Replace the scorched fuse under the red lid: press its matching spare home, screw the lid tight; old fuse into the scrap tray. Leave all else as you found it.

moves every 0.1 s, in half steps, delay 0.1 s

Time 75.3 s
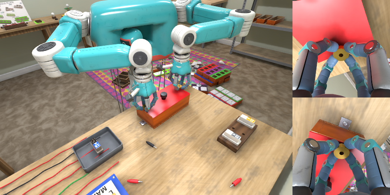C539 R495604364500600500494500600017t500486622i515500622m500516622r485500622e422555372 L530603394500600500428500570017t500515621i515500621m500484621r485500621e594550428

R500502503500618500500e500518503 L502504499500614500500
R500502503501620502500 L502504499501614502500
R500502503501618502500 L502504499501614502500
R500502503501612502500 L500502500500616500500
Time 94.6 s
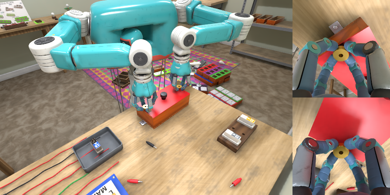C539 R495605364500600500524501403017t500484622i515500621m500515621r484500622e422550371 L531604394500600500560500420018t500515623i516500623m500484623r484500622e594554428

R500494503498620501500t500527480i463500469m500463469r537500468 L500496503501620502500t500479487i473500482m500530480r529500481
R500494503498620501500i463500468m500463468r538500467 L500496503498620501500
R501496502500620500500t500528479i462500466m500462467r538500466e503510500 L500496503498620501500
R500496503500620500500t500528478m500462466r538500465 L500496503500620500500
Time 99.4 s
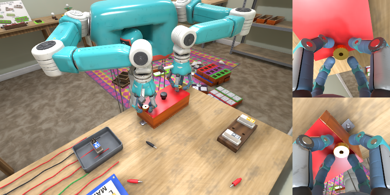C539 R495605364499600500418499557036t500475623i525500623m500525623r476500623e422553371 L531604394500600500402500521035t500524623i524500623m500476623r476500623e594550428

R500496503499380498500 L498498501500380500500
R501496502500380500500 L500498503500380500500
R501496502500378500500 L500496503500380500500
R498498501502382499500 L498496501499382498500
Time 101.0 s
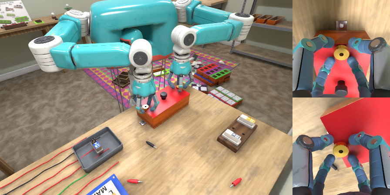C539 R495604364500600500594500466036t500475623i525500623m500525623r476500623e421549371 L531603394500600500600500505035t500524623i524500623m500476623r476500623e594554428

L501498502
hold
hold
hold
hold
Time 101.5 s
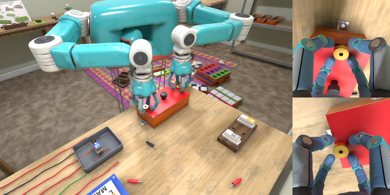C539 R495604364500600500595500470036t500475623i525500623m500525623r476500623e422549371 L531604394500600500600500509035t500524623i524500623m500476623r476500623e594554429

L498500501
hold
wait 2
R498496501500502500500t500509500i492500500m500491500r507500500 L500496503500502500500t500493500i492500500m500507500r508500500
R498496501500506500500t500505499i495500499m500494498r504500499 L500496503500506500500t500496499i495500498m500504499r505500498
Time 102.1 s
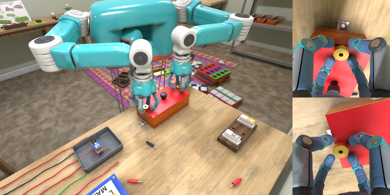C539 R495604364500600500595500469036t500475623i524500623m500525623r476500623e422549371 L531604394500600500600500509034t500524623i523500623m500476623r476500623e594555429

R500496500500510500500t500515493i479500490m500478489r521500490 L501498502500510500500t500486494i479500490m500520491r521500490
R501498502500518500500t500505500i495500500m500495500r504500500 L500498500500518500500t500496500i496500500m500504500r504500500
R500498503500550500500t500499501i502500501m500502501r497500502 L500498500500550500500t500501502i504500502m500496502r497500502
R500496503500584500500t500512494i483500491m500484491r516500492 L500496503500584500500t500492496i485500492m500515493r515500492
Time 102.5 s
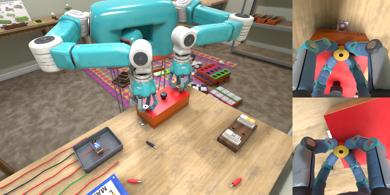C539 R495604364500600500591500458021t500482623i517500622m500517622r482500622e422549371 L531604394500600500600500496021t500517622i517500622m500482622r483500622e594554429

R498500501500606500500t500525483i467500475m500467474r533500475 L500498503500606500500t500478485i467500475m500532476r532500475
R500498500501614502500t500530476i461500464m500460463r540500463 L498498501500614500500t500471477i460500463m500540463r540500462
R500496503501620502500m500462465r538500465 L500496503498618501500t500473479i462500465m500538465r539500465
R500496503498620501500i463500466m500463466r537500466 L500494503500620503500
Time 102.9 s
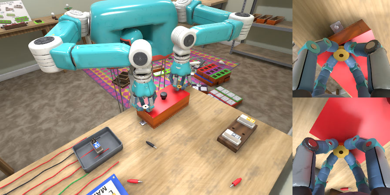C539 R495605364500600501534501406017t500484621i515500621m500515621r484500621e422550371 L531604394500600500568500427017t500515621i515500621m500484621r484500621e594553429

R500496503498618501500t500528478 L500494503500620500500i463500466r538500466
R500494503500620500500i463500467 L500494503500620500500
R498494501500620500500e503512500 L500494503500620500500
R500496503500620500500 L500494503500620500500
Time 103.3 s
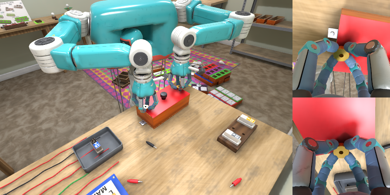C539 R495605364500600500449500414017t500485621i515500621m500515621r484500621e422551371 L531604394500600500487500401017t500515621i515500621m500484621r484500621e594552428

R500496503500620500500 L500494503500620500500
R500494503501620502500 L500494503501620502500
R500496503501620502500 L500494503501620502500
R500496503500620500500 L501494504500620500500
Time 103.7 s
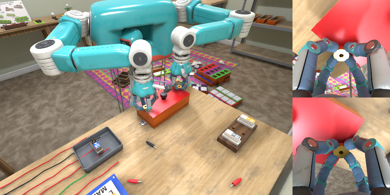C539 R495605364500600500401500485017t500485621i515500621m500515621r484500621e422553371 L531604394500600500415500448017t500515621i515500621m500484621r484500621e594551428

R500494503498620501500 L501494504500620500500
R500496503501620502500 L502494503501620502500
R500496503501620502500 L502494503501620502500
R500496503500620500500 L501494502500620500500
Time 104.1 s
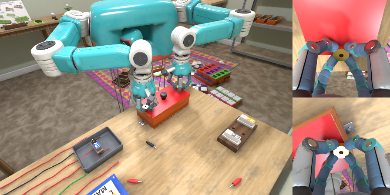C539 R495605364500600500425500566017t500485621i515500621m500515621r484500621e422554372 L530604394500600500405500533017t500515621i515500621m500484621r484500621e594550428

R501496502498620501500 L501494502500620500500
R501496502501620502500 L501494502500620500500
R501496502501622502500 L501494502500620500500
R501496502500620500500 L501494502500620500500
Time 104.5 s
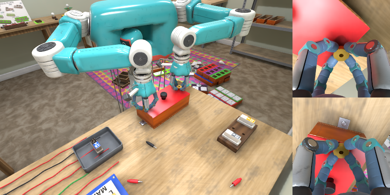C539 R495605364500600500504500600017t500485621i515500621m500516621r484500621e422555372 L530604394500600500465500594017t500515621i515500621m500484621r484500621e594550428

R501496502500622500500 L501494502500622500500
R501496502500620500500 L501494502500620500500
R501496502500614500500e501512502 L501494502500612500500
R500496503500598500500 L501494502500598500500
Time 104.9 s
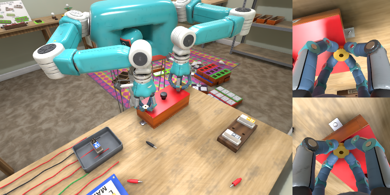C539 R495605364500600500578500562017t500485621i515500621m500515621r485500620e422557372 L530604394500600500549500587018t500515620i515500621m500484621r484500621e594549428

R500496500501560502500 L500494500500560500500
R500496500500524500500 L501494502500524500500
hold
R500496500500506500500
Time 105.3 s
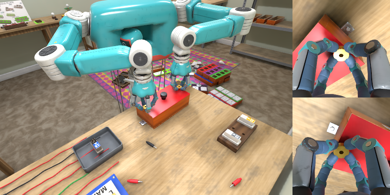C539 R495605364500600500595500532017t500485621i515500621m500516621r485500620e422558372 L531604394500600500576500565017t500515620i515500621m500484621r484500621e594549428

hold
hold
R501494502t500522485i469501477m500468476r531501477 Lt500480486i469499476m500531476r531499476
Rt500508496i488500494m500487494r512500494 L500492500t500493496i488500494m500512494r512500494
R500492503t500499500i501500500m500501500r499500500 Lt500501500i501500500m500499500r499500500
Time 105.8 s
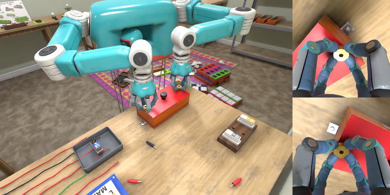C539 R495605364500600500595500532018t500484621i516500621m500516621r484500621e422558372 L531604394500600500576500565018t500515621i516500621m500484621r484500621e594549428

R498486501500502500500t500498500i501500500m500502500r498500500 L501486502500500500500t500502500i501500500m500498500r498500500
R498470501500488500500t500498500i502500500m500503500r498500500 L501470502500486500500t500502500i502500500m500497500r497500500
R497450500499470498500t500497499i503500499m500503499r497500499 L501450504500470500500t500503500i502500499m500497500r496500500
R482428493500448500500t500487501i513500501m500513501r487500501 L511426519500448500500t500513501i513500500m500487501r486500501
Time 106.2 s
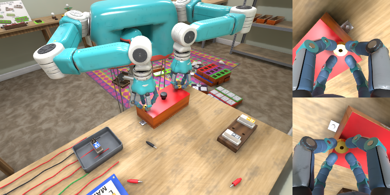C539 R494599364500600500591500541025t500481621i519500621m500519621r482500621e422554372 L531598394500600500569500572024t500518621i518500621m500481621r481500621e595546428

R465410483500432500500t500484502i517500502m500516502r483500502e474434495 L522408533500430500500t500516502i517500502m500484502r483500502
R455406479500428500500t500486502m500514502e463428497 L531406542500426500500t500514501m500486501
R453416477499432498500i509500501m500509501r491500501e458430501 L533416545500432500500t500508501i509500501
R462440483500448500500t500496500e468448504 L525438537500448500500m500496500r496500500e524454532
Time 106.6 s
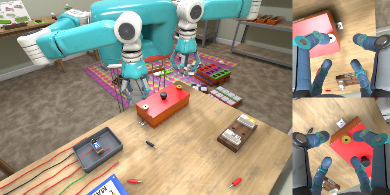C539 R486581359500600500560500580056t500465623i534500623m500534623r466500623e415540371 L537580402500600500524501597056t500535623i534500623m500466623r466500623e601535435

R476460488500466500500 L515460524502466499500m500498500e513466520
R488476494500482500500 L508478511502484499500t500501500
Ri501500500r499500500 L502494506i501500500
L500498500500500500500
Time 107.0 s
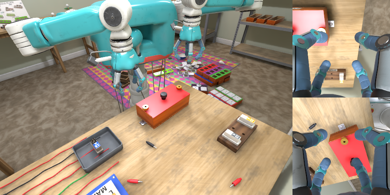C539 R483576357500600500546500589059t500463623i536500623m500536623r464500623e412536372 L539575405500600500509500600059t500536623i536500623m500464623r464500623e603530438

hold
hold
hold
hold
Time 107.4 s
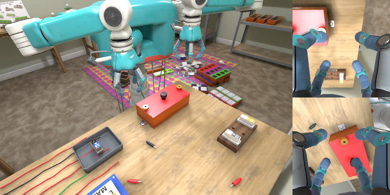C539 R483576357500600500546500589060t500463623i536500623m500536623r464500623e412536372 L539575405500600500509500600059t500536623i536500623m500464623r464500623e603530438

hold
L500496503
hold
hold
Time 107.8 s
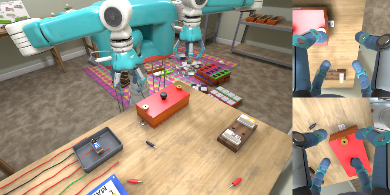C539 R483576357500600500546500589060t500463623i536500623m500536623r464500623e412536372 L539575405500600500509500600059t500536623i536500623m500464623r464500623e603530438

done
